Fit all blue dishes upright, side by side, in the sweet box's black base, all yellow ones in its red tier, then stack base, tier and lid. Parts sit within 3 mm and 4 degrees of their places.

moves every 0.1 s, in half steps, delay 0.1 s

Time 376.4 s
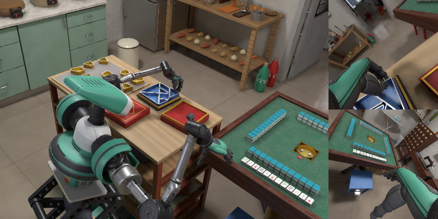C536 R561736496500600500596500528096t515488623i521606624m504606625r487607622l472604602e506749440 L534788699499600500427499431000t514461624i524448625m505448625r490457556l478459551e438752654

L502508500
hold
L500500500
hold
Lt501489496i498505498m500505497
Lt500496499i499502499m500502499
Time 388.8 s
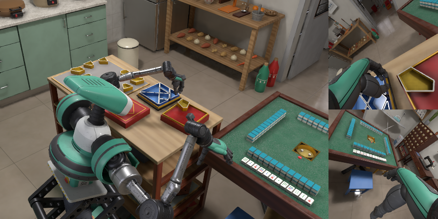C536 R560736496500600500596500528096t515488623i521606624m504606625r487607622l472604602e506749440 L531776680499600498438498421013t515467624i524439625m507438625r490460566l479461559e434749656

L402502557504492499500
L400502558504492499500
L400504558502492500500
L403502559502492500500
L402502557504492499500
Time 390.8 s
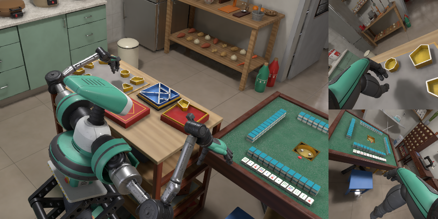C536 R560736496500600500596500528096t515488623i521606624m504606625r487607622l472604602e506749440 L430779740505599513464513407013t515467624i524439625m507438625r490460566l479461559e360750651

L406506555504492499500e486504493
L413510551504492499500
L427516541504492499500
L448522531504494499500
L471516517
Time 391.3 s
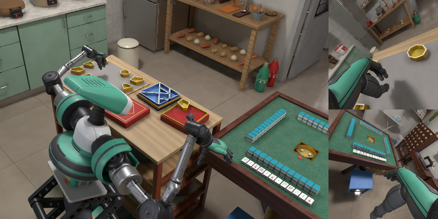C536 R560736496500600500596500528096t515488623i521606624m504606625r487607622l472604602e506749440 L407781753505599516471516406013t515467624i524439625m507438625r490460566l479461559e357750649

hold
L498500500
hold
hold
B499507500
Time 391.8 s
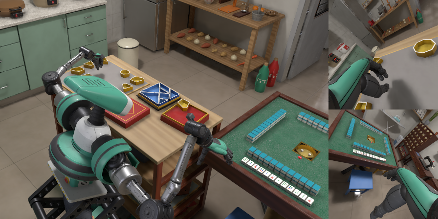C536 R560736496500600500596500528096t515488623i521606624m504606625r487607622l472604602e506749440 L404783756505598517472517406013t515467624i524439625m507438625r490460566l479461559e357750649

B496518500
L497502503500500500500 B493530500
B491539501
B490544501
B490544501
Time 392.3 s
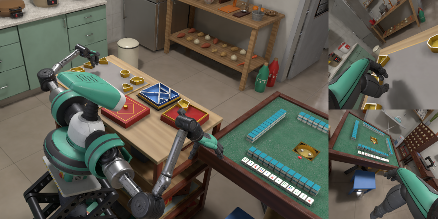C536 R550736505500600500596500528096t515488623i521606624m504606625r487607622l472604602e498749447 L393783765504598517472518406013t515467624i524439625m507438625r490460566l479461559e349750657

B491540501
B493532500
B496520500
hold
hold
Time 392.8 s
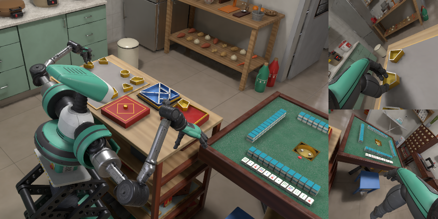C536 R537735517500600500596500528096t515488623i521606624m504606625r487607622l472604602e485749460 L380784776505598517473517405013t515467624i524439625m507438625r490460566l479461559e335750669

hold
hold
hold
L498502502
hold
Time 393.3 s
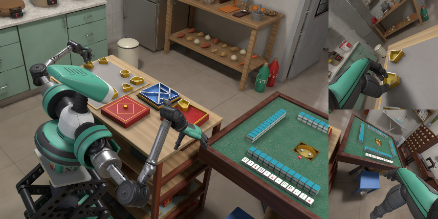C536 R538736517500600500596500528096t515488623i521606624m504606625r487607622l472604602e484749460 L380783776505598517473518405013t515467624i524439625m507438625r490460566l479461559e334750669

hold
hold
hold
L498516498
L499532496
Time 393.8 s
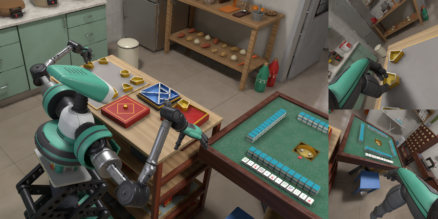C536 R538736516500600500596500528096t515488623i521606624m504606625r487607622l472604602e484749460 L381783776505598517473518405013t515467624i524439625m507438625r490460566l479461559e335750669

L499540496
L500538498
L500524500
hold
hold
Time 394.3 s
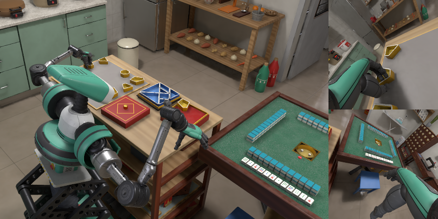C536 R538736516500600500596500528096t515488623i521606624m504606625r487607622l472604602e484749460 L381792775505598517473518405013t515467624i524439625m507438625r490460566l479461559e333750668

Lt500497500i499502500m500503500
Lt500495500i499504500m500505500
Li500505500m500505500
Lt500495500i500505500m500505500
Lt500496500i500505500m500505500
Lt500496500i500505500m500506500
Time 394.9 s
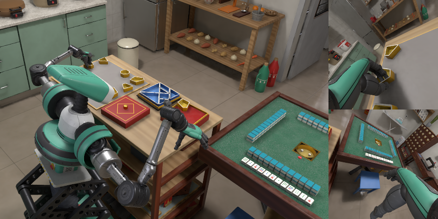C536 R538736516500600500596500528096t515488623i521606624m504606625r487607622l472604602e484749460 L381791775505598517473517405002t515462624i524444625m507444626r490460566l479461559e333750668

Lt501498499i500501499m500502499
Lt501491496i499503498m499503497r500500499l500500499
Lt502485494i498505497m499505496r500500497l500500497
Lt502484494i498506498m499507497l501500497
L500494500t502486495i498507498m499507497r500500497
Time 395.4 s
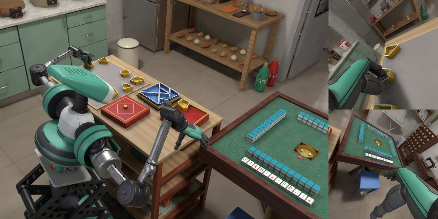C536 R538736516500600500596500528096t515488623i521606624m504606625r487607622l472604602e484749460 L381792775504598517473517405000t515460624i523446625m506446625r490460564l479461557e333750668

L500470498r500500497l501499498
L505446495i499507497l500500498
L527436475r500500497l500500498
L553444455r500500497l500500498
L573462436
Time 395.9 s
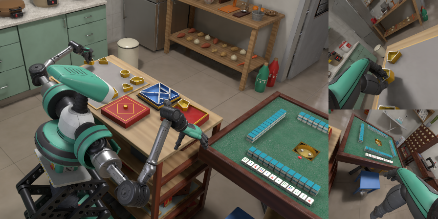C536 R538736516500600500596500528096t515488623i521606624m504606625r487607622l472604602e484749460 L384781772505598517473518405000t515459624i523446625m506446625r490460560l479461554e333750668

L584480427
L587490425t501486495r500499498l500499498
L589494424
L591494424
L591494422r499499499l500499499
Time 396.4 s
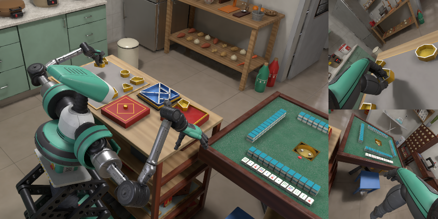C536 R538736516500600500596500528096t515488623i521606624m504606625r487607622l472604602e484749460 L406777753504598518473518406000t515459624i524446625m506446625r491459557l479459551e332749667

L589494422
L589496424
L589496424500502498500r500498500
L591494424
L589494422
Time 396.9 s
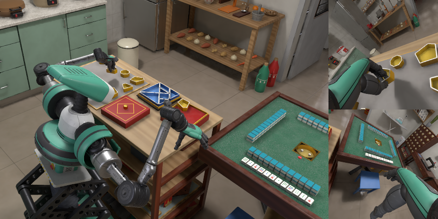C536 R538736516500600500596500528096t515488623i521606624m504606625r487607622l472604602e484749460 L429776733505598518472518406000t515459624i524446625m506446625r490458556l478459551e339750672

L589494422e570510535
L589496424e575508532
L591494424e583508530
L591496422e592508526
L591494422e597506521
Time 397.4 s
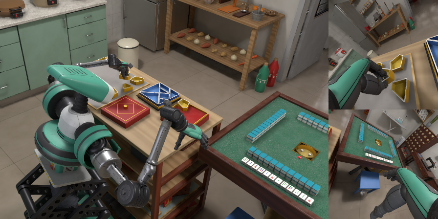C536 R538736516500600500596500528096t515488623i521606624m504606625r487607622l472604602e484749460 L453775713506598517472518406000t515459624i524446625m506446625r490457556l478459551e357753681

L589494422500502502500e602502514
L587496423e604502507
L589492422e606500498
L589496422e609498491
L589494422e609494481
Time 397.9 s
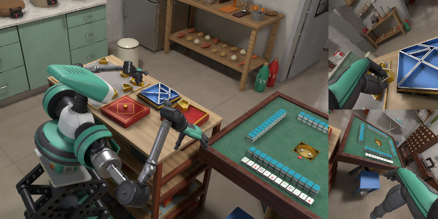C536 R538736516500600500596500528096t515488623i521606624m504606625r487607622l472604602e484749460 L476773693505598517471518406000t515459624i524446625m506446625r490457556l478459551e384754684

L589496422e605494474
L589492422502500498500e601490466
L587496423e599492459
L589494422e597490449
L589492422e591486442
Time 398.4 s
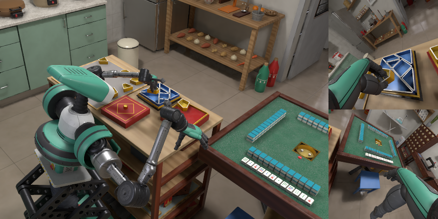C536 R538736516500600500596500528096t515488623i521606624m504606625r487607622l472604602e485749460 L499773674505598518472518406000t515459624i524446625m506446625r490457556l478459551e411752677

L587494423502502500500
L587496423
L585496425e574470421
L578500431e562468422
L565508444t500487495m500507496r500500499e546484432
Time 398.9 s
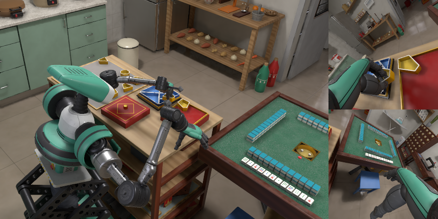C536 R539736516500600500596500528096t515488623i521606624m504606625r487607622l472604602e485749460 L522772654504598518471519406000t514459624i524446625m506446625r490457556l478459551e434747659

L548520458e533502447
L528516479
L509506494
hold
hold
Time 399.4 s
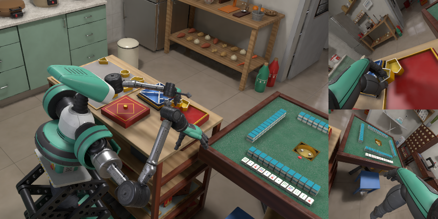C536 R539736516500600500596500528096t515488623i521606624m504606625r487607622l472604602e485749460 L531774646505598518471519406000t514459624i523446625m506446625r490457556l478459551e443745647

L498510502500502498500
L501522504
L501526506500502498500
L501522504
L502518502
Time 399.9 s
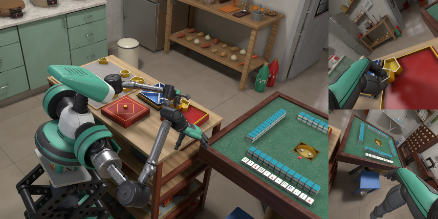C536 R539736516500600500596500528096t515488623i521606624m504606625r487607622l472604602e484749460 L531779647507598518470519407000t514459624i523446625m506446625r490457556l478459551e442748648

L506514499
L506514499
L502518500
L498520502
L497520503
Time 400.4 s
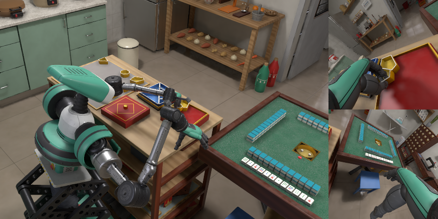C536 R538736516500600500596500528096t515488623i521606624m504606625r487607622l472604602e484749460 L532783647507598518470519407000t514459624i523446625m506446625r490457556l478459551e442750648

L497512503
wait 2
Lt500490496i499505498m500505497
Lt500497499i500502499m500502499
Lt500501500i500499500m500499500
Lt500501500i500499500
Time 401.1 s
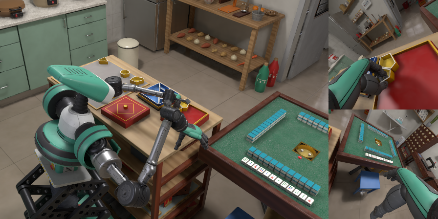C536 R538736516500600500596500528096t515488623i521606624m504606625r487607622l472604602e484749460 L531785648507598518470519407000t514461624i524445625m506445625r490457556l478459551e442752649

Lt500502500i500498500m500498500
Lt500502500i500498500m500498500
Lt500505500i500495500m500495500r500501501l500501501
Lt500505500m500495500r500503503l500501503
Lr500502506l501502506
Lt501502500r500501504
L498494500i500499500r500500503
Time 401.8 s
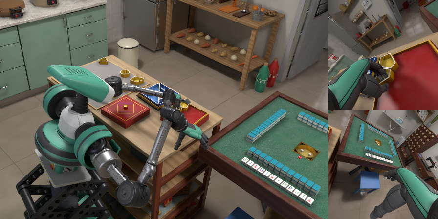C536 R538736516500600500596500528096t515488623i521606624m504606625r487607622l472604602e484749460 L531785647507598518470519407012t514467624i524440625m506439625r490460559l478460553e442752649

L497474503r500500502l500500502
L491452512r500500502l500500502
L469454536500496500500r500500502e477476532
L446470562500494502500r500500502l500500502e460486556
L432486579498494502500r500500502e443498573
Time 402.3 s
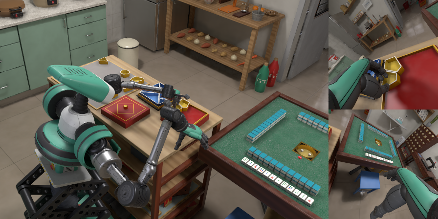C536 R539736516500600500596500528096t515488623i521606624m504606625r487607622l472604602e484749460 L529778651507598518471519406013t515467624i524439625m506439625r490460563l479461558e440748652

L425496585498494500500r500500502e435506574
L426500587500494500500e428508570
L425500585500494500500e428508562
L425502585498492502500e428508553
L426502587498492502500e425506548
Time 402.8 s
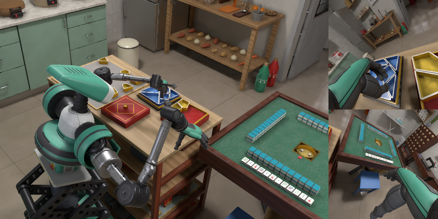C536 R538736516500600500596500528096t515488623i521606624m504606625r487607622l472604602e484749460 L510777672506598518476519405013t515467624i524439625m506439625r490460566l478461559e422749670

L426502587500494502500e424504542
L426502587500494500500e421506539
L425502585498492500500e423504532
L427502585498492500500e424504526
L427498585500494500500e424502519
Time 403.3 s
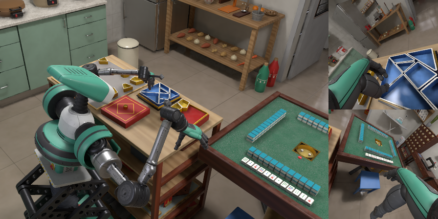C536 R538736516500600500596500528096t515488623i521606624m504606625r487607622l472604602e485750460 L490778694504598518482518403013t515467624i524439625m506439625r490460566l478461559e402751681

L425500585500494500500e425504515
L423502585500494502500e428504510
L426504587500494502500e430502506
L426502587500492500500
L425502585500492500500
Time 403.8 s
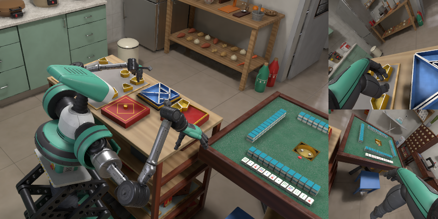C536 R538736516500600500596500528096t515488623i521606624m504606625r487607622l472604602e484749460 L471778716502598518487518403013t515467624i524439625m506439625r490460566l478461559e382752684

L425502585500494500500
L425502585500494500500
L426500587500494500500
L425500585500494500500
L425502585500492500500
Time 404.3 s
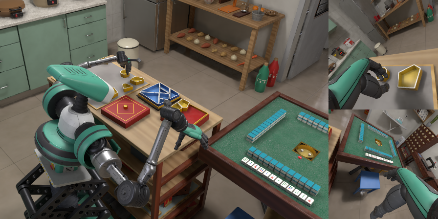C536 R538736516500600500596500528096t515488623i521606624m504606625r487607622l472604602e484749460 L452779739501598517493517402013t515467624i524439625m506439625r490460566l478461559e368753683

L425502585502492500500e470494495
L425502585502494500500
L425500585500494500500
L425500585500492500500
L427502585
